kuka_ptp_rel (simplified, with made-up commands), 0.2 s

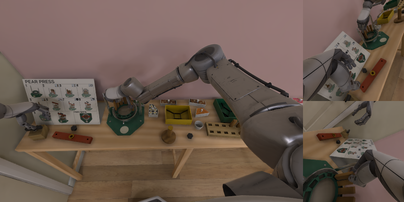R joints 78 31 -110 82 1 -14 65, 704 58 1002, 44 2 -90, 22 97 14, 0, tips 17 39 134, 17 60 135, 7 48 68, -11 47 60. L joints 53 84 -73 108 93 -31 -13, 606 402 1057, 0 0 -100, -72 70 0, 48, tips 13 -18 134, 24 -83 136, 6 -83 135, -11 -84 131. Torso joints 903. Base. Head -15 48. Camera 133 -18 1599, 64 -17 -75, -26 -97 0

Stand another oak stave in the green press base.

R: PTP_REL {A1 -0.66, A2 -0.26, A3 0.28, A4 -0.50, A5 -0.24, A6 -0.04, A7 -0.20}
R: GRIP(0.3)
L: PTP_REL {A1 0.02, A2 0.00, A3 -0.02, A4 0.05, A5 -0.10, A6 0.00, A7 0.11}
L: GRIP(48.4)
